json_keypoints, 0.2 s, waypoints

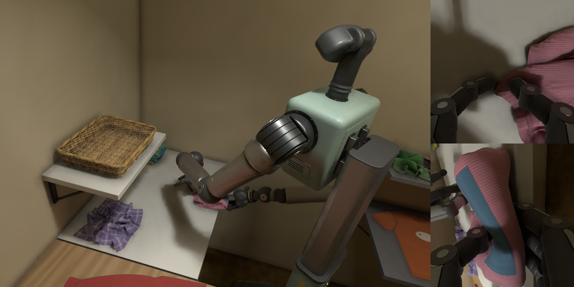R 401 12 826, 75 38 -54, -47 -27 -84, 7, tips 0 -14 145, 23 7 147, 0 11 147, -23 7 147. L 542 71 821, 8 -18 -98, -93 -36 -1, 15, tips 0 17 145, 23 -103 129, 0 -16 146, -23 -103 129. Base. Camera -250 872 1833, 56 -64 -53, -69 -71 13
{"right": {"points": [310.6, -34.4, 890.4, 406.9, 15.2, 837.1, 394.3, 7.9, 814.4], "thumb": [0.0, -14.0, 145.2], "index": [23.0, 7.1, 146.5], "middle": [0.0, 10.7, 147.2], "ring": [-23.0, 6.5, 146.8]}, "left": {"points": [531.7, 92.7, 938.7, 525.5, 64.4, 820.9, 558.2, 77.2, 821.4], "thumb": [0.0, 17.1, 144.6], "index": [23.0, -102.7, 128.7], "middle": [0.0, -15.8, 146.4], "ring": [-23.0, -102.6, 129.2]}, "base": [0.0, 0.0, 0.000]}

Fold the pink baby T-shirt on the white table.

{"right": {"points": [310.5, -34.1, 889.8, 405.6, 14.2, 834.0, 396.3, 8.9, 817.1], "thumb": [0.0, -11.4, 145.0], "index": [23.0, 6.7, 145.9], "middle": [0.0, 6.9, 145.9], "ring": [-23.0, 6.6, 146.1]}, "left": {"points": [531.3, 92.9, 935.4, 528.6, 66.8, 817.5, 554.8, 76.8, 818.0], "thumb": [0.0, 13.1, 144.6], "index": [23.0, -102.8, 128.6], "middle": [0.0, -11.8, 146.4], "ring": [-23.0, -101.9, 129.9]}, "base": [0.2, 0.1, -0.001]}
